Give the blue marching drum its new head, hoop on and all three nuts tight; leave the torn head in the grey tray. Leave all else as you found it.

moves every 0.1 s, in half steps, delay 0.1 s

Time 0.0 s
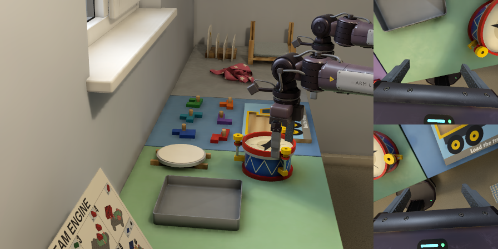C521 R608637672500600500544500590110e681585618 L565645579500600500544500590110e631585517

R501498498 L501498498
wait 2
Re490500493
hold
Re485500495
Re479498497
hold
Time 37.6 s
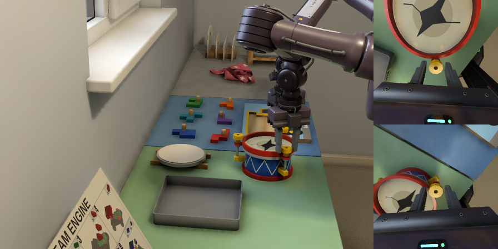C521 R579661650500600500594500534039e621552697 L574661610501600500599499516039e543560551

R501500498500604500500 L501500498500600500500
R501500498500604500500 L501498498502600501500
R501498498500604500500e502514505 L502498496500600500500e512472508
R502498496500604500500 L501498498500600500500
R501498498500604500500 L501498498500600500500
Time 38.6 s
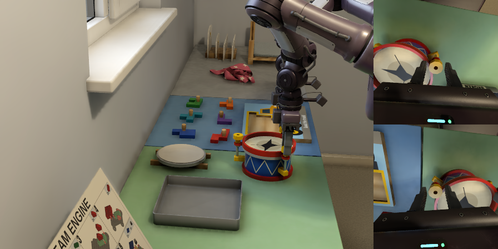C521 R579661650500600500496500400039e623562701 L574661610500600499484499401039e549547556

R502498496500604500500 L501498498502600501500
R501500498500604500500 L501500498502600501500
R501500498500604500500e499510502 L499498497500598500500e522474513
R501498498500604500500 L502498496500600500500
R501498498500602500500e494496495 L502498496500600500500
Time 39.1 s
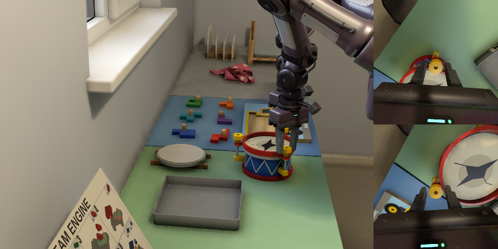C521 R579661650500600500414500449039e624565702 L574661610500600500411500455039e554539560

R501498498500604500500e494490495 L501498498500600500500
R501498498500604500500 L501498498500598500500
R502498496500604500500 L502500496500598500500
R501498498500604500500e495502497 L501500498500600500500e514490507
R501498498500604500500e496486496 L501498498500600500500
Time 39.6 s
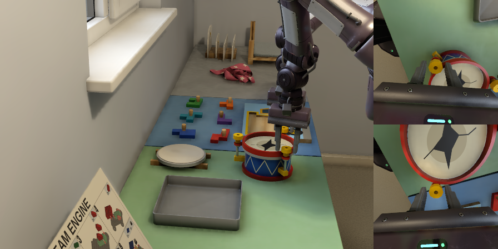C521 R579661650500600500409500542039e624566702 L574661610500600500411500545039e561532564

R502498496500602500500 L499498497500600500500e500500500
R502498496500602500500 L501498498500600500500
R501500498501604498500 L501500498501600498500e496504498
R501500498500582500500 L501500498500576500500e493506496
R501498498500538500500 L501500498500536500500
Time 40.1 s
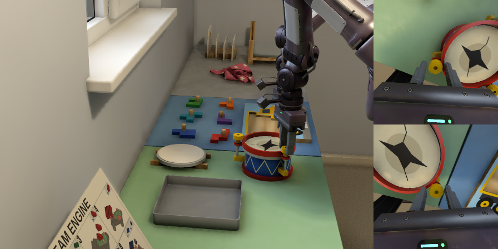C521 R579661650500600500485500599039e623567702 L574661610500600500485500599039e563531564

R501498498
R502498496500500500500
hold
hold
R501498498500500500461 L501498498500500500461
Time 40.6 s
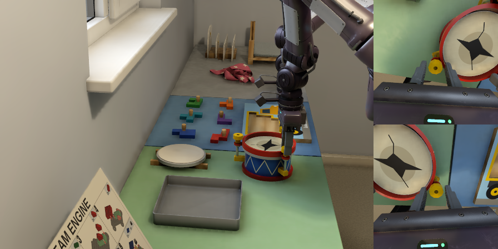C521 R579661650500600500502500600039e624567702 L574661610500600500501500600039e562532564

hold
hold
hold
hold
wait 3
R502500496500476500500 L501498498502478501500
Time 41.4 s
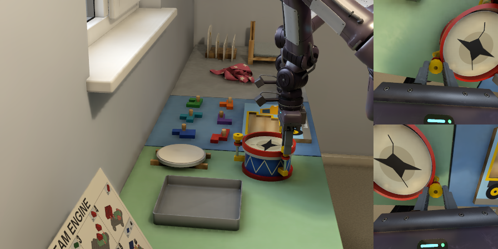C521 R579661650500600500502500600028e624567702 L574661610500600499501501600028e562532564

R502500496500434500500e496488498 L501498498502438501500
R502500496500406500500 L500498500502410501500
R502500496500398500500 L500498500502400501500
R502500496500398500500e496486496 L500498500502400501500
R502500496500396500500 L501498498502402501500
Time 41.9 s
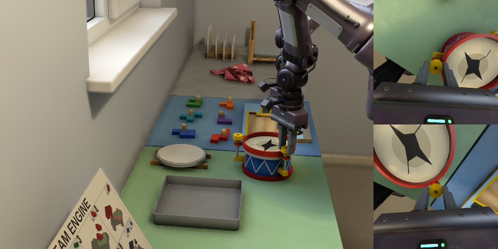C521 R579661650500600500444500583028e623565702 L574661610500600499445501584028e557536561

R502500496500396500500 L503498499502400501500
R502500496500396500500e496486496 L502498501502400501500
R502500496500396500500 L500498500501400503500e484524492
R502500496500396500500 L500498500501400503500
R502500496500396500500 L500500500502400501500
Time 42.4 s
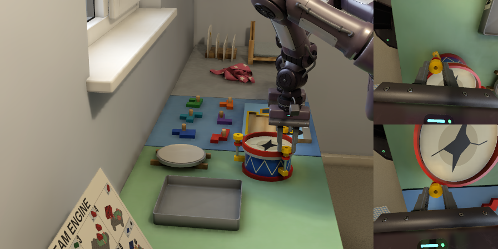C521 R579661650500600500400500499028e622561701 L574661610500600500400500505028e551543557

R502500496500396500500e493484492 L501500498500400500500
R502500496500396500500 L503498499499402502500
R502500496500396500500 L503500499499402502500e487524494
R502500496500396500500 L500500500499400502500
R502500496500396500500 L500500500499400502500
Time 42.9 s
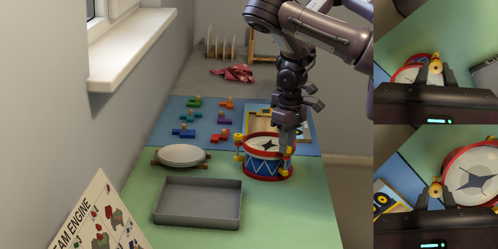C521 R579661650500600500445500417028e622557699 L574661610501600500437500422028e547551554

R502500496500396500500e494482490 L503500499500400500500e492524494
R503500499500396500500 L503498499500400500500
R503500499500396500500e496498496 L503498499500400500500
R503500499500396500500 L500500500500400500500
R503500499500396500500 L500498500500400500500
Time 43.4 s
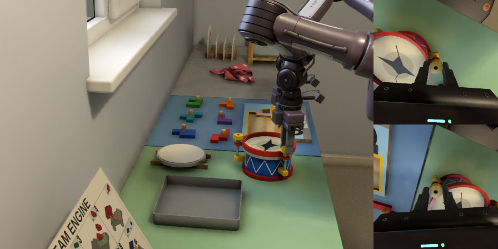C521 R579661650500600500539500408028e621553698 L574660610500600500527500404028e544557552

R501500498501396498500e495502497 L503500499500400500500
R501500498501396498500e496512503 L503500499500400500500e498510499
R501500498500396500500 L501500498500402500500e503492504
R501500498500396500500e496500498 L501500498500402500500
R501500498500396500500e499508502 L501500498500400500500e498506499
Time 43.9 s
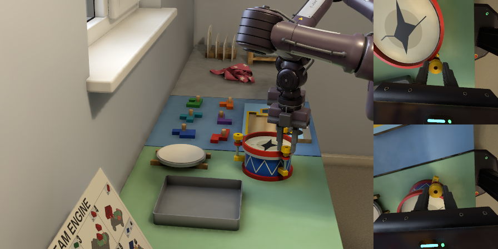C521 R579661650500600500598500481028e621553698 L574660610500600500594500465028e543561551

R501500498500396500500 L501498498500400500500e503494504
R501500498500396500500 L501498498500400500500
R501500498500420500500 L501500498500422500500
R501500498500462500500 L501500498500462500500
R501500498500490500500
